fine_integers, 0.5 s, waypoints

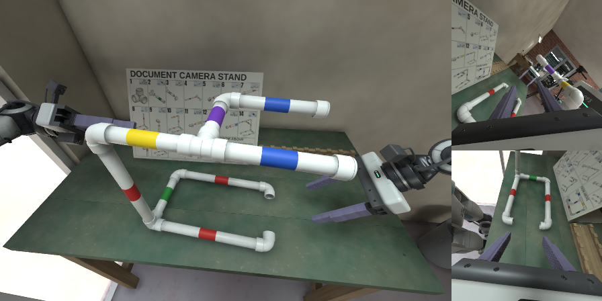R 351 -287 115, 22 60 -77, 94 -35 0, 86. L 519 137 274, -22 -97 -11, -57 3 82, 57. Base. Head -10 44. Camera 151 -14 536, 71 -12 -69, -17 -98 0
35059,-28742,11484,-21672,-14969,-7853,8612,51870,13743,27428,15485,-6743,2896,5654,0,0,0,-1743,7667

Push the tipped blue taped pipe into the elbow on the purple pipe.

35125,-28709,11440,-21661,-14984,-7815,8612,46436,22352,19093,14621,-10448,7847,5654,6,1,-1,-1740,7663
